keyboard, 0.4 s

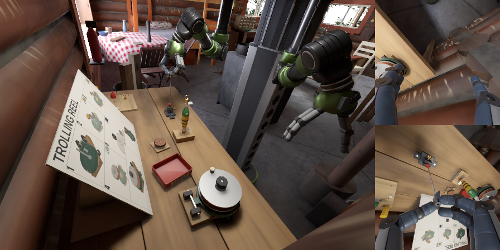R -54 272 729, -9 88 -46, 84 -18 -51, 4, tips 0 -11 130, 12 12 131, -12 8 130. L 388 284 354, -8 96 -26, 96 1 -26, 126, tips 0 75 145, 12 -74 147, -12 -74 147. Base. Camera 1318, 5 59 81, 100 -9 0

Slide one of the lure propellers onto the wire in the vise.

R> f14 x3
